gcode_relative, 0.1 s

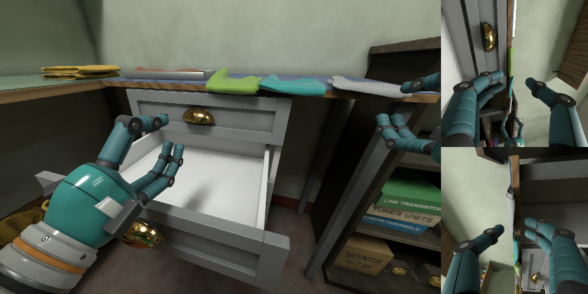R 509 -181 812, 98 17 7, 7 1 -100, 34, tips 0 -26 145, 12 25 146, -12 25 146. L 358 171 773, 96 -8 26, -26 1 97, 36, tips 0 27 146, 12 -26 147, -12 -26 146. Base. Head 17 29. Camera 175 27 875, 84 26 -48, 29 -96 0

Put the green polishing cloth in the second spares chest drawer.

T1 G91 G1 X0.0 Y0.0 Z0.0 A0.0 B0.0 C0.0 S34.2
T2 G91 G1 X11.4 Y-3.6 Z1.2 A-0.4 B0.6 C-0.1 S36.2
